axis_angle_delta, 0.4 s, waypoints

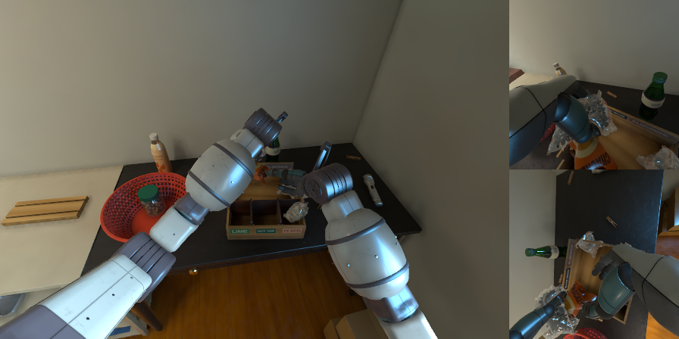R 710 13 984, 46 83 -31, 33 -49 -81, 68, tips 22 14 153, 30 102 155, 6 103 154. L 808 122 988, 23 -15 -96, -51 -86 1, 21, tips 21 -34 153, 29 -74 154, 6 -76 154. Base. Head 8 42. Camera 140 12 1533, 74 10 -67, 14 -99 0

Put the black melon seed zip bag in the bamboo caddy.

right position: 0.7 0.4 0.6; rotation: -0.27 -0.67 -0.70 2.2; thumb: 0.0 0.0 0.0; index: 0.0 0.0 0.0; middle: 0.0 0.0 0.1
left position: 0.0 0.0 0.1; rotation: 0.17 0.98 0.14 0.1; gripper: 0.6; thumb: 0.1 -1.4 -0.3; index: 0.0 0.8 -0.2; middle: 0.0 0.3 -0.2
base: 0.0 0.0 0.0
